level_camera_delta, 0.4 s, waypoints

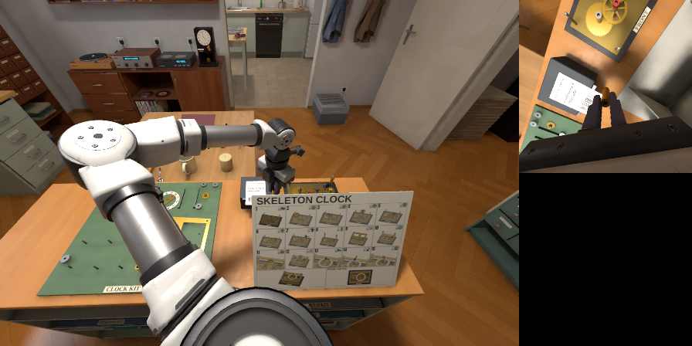R 50 515 429, -1 100 0, 70 0 -71, 14. Base. Camera 663, 0 71 70, 100 0 0

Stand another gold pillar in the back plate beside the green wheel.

R669500517501499500486 B500500500
